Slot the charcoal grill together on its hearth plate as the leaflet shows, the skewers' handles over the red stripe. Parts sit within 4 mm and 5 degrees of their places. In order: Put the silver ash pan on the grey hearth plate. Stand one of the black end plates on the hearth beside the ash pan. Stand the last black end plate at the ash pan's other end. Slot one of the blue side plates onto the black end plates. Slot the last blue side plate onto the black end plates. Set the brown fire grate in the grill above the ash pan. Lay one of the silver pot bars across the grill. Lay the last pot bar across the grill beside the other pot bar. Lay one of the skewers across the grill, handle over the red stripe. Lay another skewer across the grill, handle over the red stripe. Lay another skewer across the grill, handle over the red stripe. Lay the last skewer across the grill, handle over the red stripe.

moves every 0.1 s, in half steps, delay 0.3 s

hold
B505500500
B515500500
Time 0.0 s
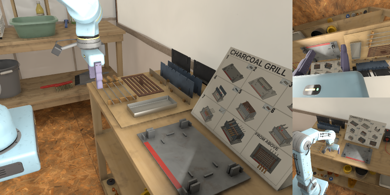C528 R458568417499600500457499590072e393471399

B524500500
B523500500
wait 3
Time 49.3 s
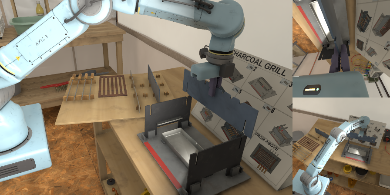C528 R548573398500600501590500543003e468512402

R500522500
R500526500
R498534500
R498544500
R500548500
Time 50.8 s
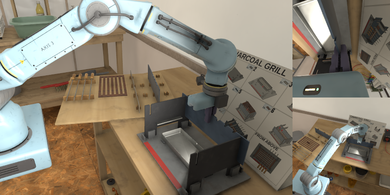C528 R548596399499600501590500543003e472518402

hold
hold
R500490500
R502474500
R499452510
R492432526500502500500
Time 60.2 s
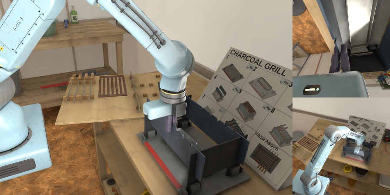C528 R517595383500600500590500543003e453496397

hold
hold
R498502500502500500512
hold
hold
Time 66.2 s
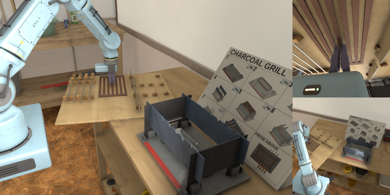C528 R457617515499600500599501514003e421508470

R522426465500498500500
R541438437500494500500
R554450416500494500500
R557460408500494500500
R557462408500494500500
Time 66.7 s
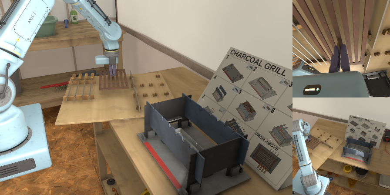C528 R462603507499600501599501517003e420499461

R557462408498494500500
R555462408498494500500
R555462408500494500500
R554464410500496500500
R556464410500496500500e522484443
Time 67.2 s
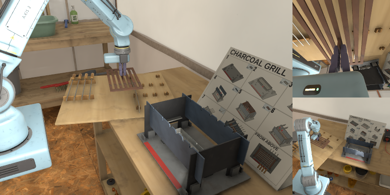C528 R478592480499600500597501524003e426491445

R556462412500494500500e520486443
R557462408500494500500
R557466408500494500500
R559474406500494498500
R559482408500494498500
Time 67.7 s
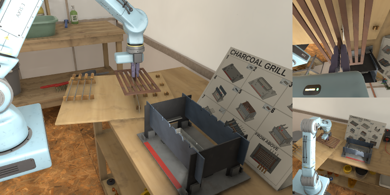C528 R492584458499600501596501528003e431486430

R557486406498494500500
R559490406498494500500
R559490408500494500500
R559490404500494500500
R559490404500496500500
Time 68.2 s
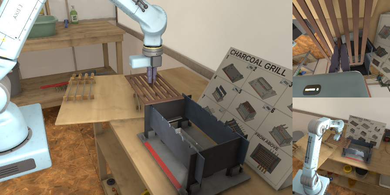C528 R508580432499600500594501535003e439488420

R557490408500496500500
R559490404500494500500
R556494410500494498500
R554498414498494498500
R541504433
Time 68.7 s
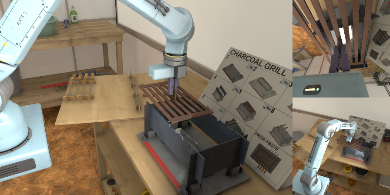C528 R525578404499600501591500541003e450494408

R525512460500498500500
R511512483
hold
hold
hold
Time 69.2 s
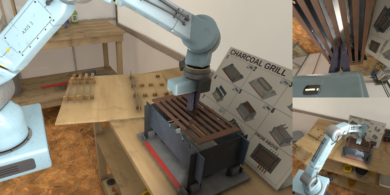C528 R533581391499600501590500543003e458500401

hold
R498504502
R498512502
R498518502
R498520500
R500528500
R500536500
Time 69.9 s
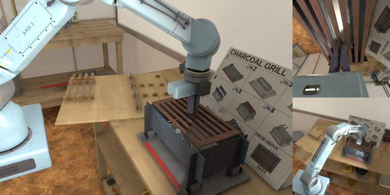C528 R533584391500600501590500543003e459501401

R500544500
R498550500
R498548500
R498540500e517518493
R500526502e511512493
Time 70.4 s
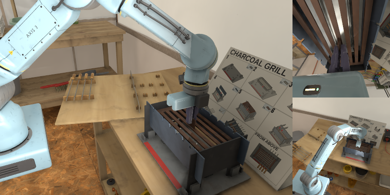C528 R533594391500600501590500543003e462505401

R500514500
hold
R498500500
hold
hold
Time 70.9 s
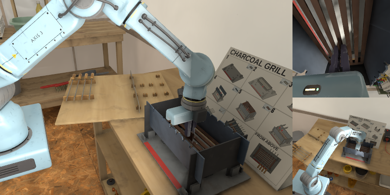C528 R533603391500600501590500543003e465508400

R500504500500500500512
hold
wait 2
R500488502
R502470502
R495450516
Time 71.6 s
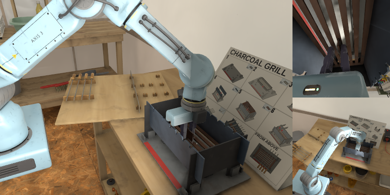C528 R533604391500600501590500543018e465508400

R483436537500502500500
R469438564500506500500
R460456581500508500500
R453474595500510500500
R451482599500510500500
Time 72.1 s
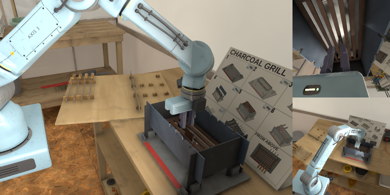C528 R530592397500600501591500542018e458501405

R451492599500508502500
R451506597500508502500
R453518597500510500500
R451526597500510500500
R451528597500508500500
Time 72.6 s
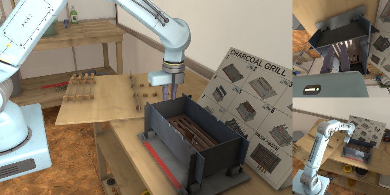C528 R517587425499600501594500533018e448494418

R453528593500508500500
R453530597500510500500
R453532595500510500500
R453530593500508500500e485512547
R453528597500508500500
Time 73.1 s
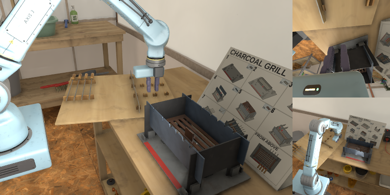C528 R505594449499600500597500525018e442494433

R456530591502508500500
R460532583502508500500
R467532564
R479528539500502500500
R491518517500502500500
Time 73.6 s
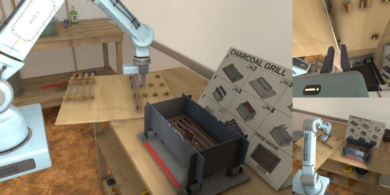C528 R493602474499600500599500517018e437499447

R497508508
hold
hold
R503506488
R504514476
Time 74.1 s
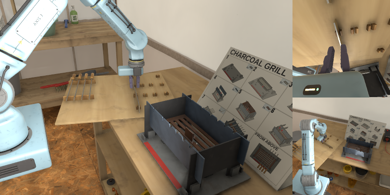C528 R489607482499600500599501515018e437502452

R504524468
R504528466
R504532466
R502532474
R499526484
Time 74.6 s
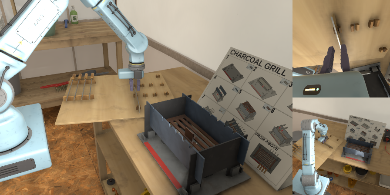C528 R490611477499600500599501515018e440502450

R498516494
hold
hold
R500500500500500502482
hold
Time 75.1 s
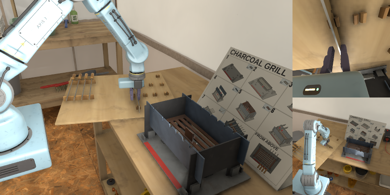C528 R490618472499600500599501515018e442504449

R500500500500500500500
hold
hold
hold
R500498500
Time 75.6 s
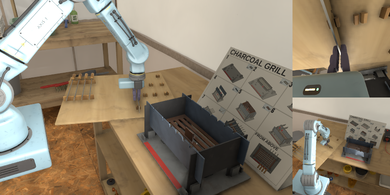C528 R490618472499600500599501515002e443505449

R500490500
R500476498
R502452496500496500500
R507434490500490500500
R512440479500480500500
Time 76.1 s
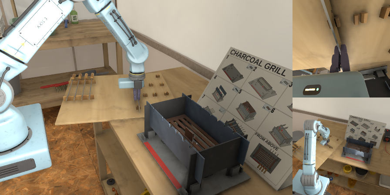C528 R490615472499600500599501515002e442503449

R518454465500470500500
R523464459500464500500
R523468459500462500500
R521472459500464500500
R523472457500464500500
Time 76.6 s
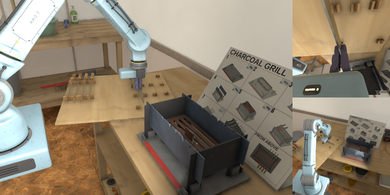C528 R493601465499600500593501536002e439496439

R523472459500464500500
R521472459500464500500
R521470459500462500500
R523470459500464500500
R523470459500464500500
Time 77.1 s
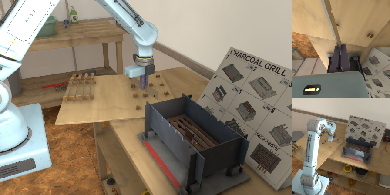C528 R499594455499600500578501563002e441492429

R521470459500464498500
R523470459500464498500
R523472459500464500500
R523476459500462500500
R521482459500462500500
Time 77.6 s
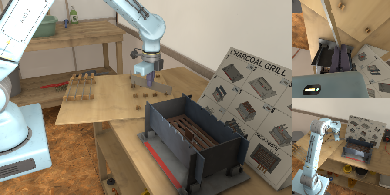C528 R504586444500600501551500586002e442489420

R523488459500464500500
R523492457500464500500
R523494461500464500500
R523492459500462500500
R521494459500462500500
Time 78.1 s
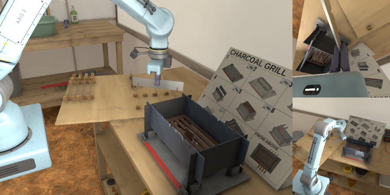C528 R511581432499600501515499599002e444489411

R521494457500462498500
R521494459500464500500
R523492461500466500500
R523496463500466500500
R518502467500470500500
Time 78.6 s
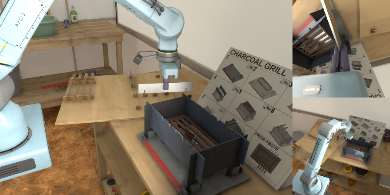C528 R516580422499600501483499599002e447491404

R512512477500478500500
R507518486500488498500
R502512494
R500504500500498500500
hold
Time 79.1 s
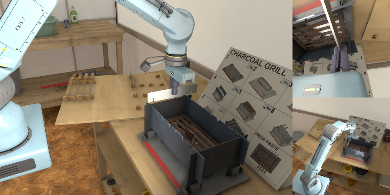C528 R521582413500600501457499591002e450493399

hold
R500506500
R500516500
R500522500e510510495
R500522500e510510495
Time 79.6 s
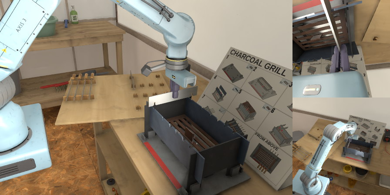C528 R521582413500600501457499590002e451494399

R502524500e512510499
R500528500e512510501
R500524500e510508501
R500516500e508506499
R500506500
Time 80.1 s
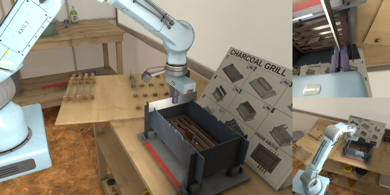C528 R521589413499600501457499590002e454496398

hold
hold
R500504500500500502512
hold
hold
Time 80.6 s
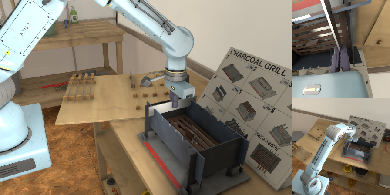C528 R522591413500600501457499590002e454497398

hold
R500490500
R498474502
R493458516500496498500
R485446537500488500500
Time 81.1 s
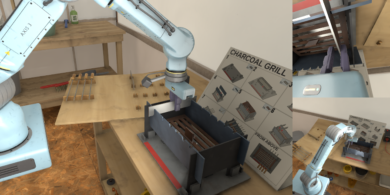C528 R522591413499600501457499590018e455497398

R476462560498478500500
R466494582500470500500
R461518596500464500500
R461524596500464500500
R459524597500466500500
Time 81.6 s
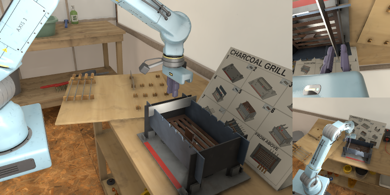C528 R516582426499600500444499583018e449492403

R461524594500466500500
R459524595500464500500
R459524597502464500500
R461522596502466500500
R461524596500466500500
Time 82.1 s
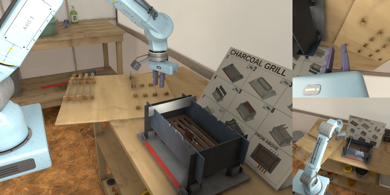C528 R506589452499600500419500559018e449494414

R461524598500466500500
R461524598500464500500
R461524594500464500500
R459524595502466500500
R461524598502466502500e510536553
